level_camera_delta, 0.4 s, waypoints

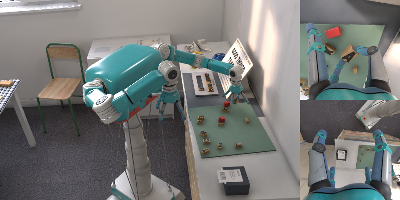R 26 849 1085, 0 100 1, 63 0 78, 126, tips 0 -73 123, 72 0 123, 0 72 123, -72 0 123. L 465 1206 1629, 7 100 -1, 64 -4 77, 35, tips 0 24 123, 89 0 115, 0 -24 124, -89 0 115. Base. Camera 1288, -4 58 81, 100 8 0

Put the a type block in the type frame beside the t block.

R500500500500500500500 L402499612505547494485t500497499i504500497m500504499r497500496 B500500500
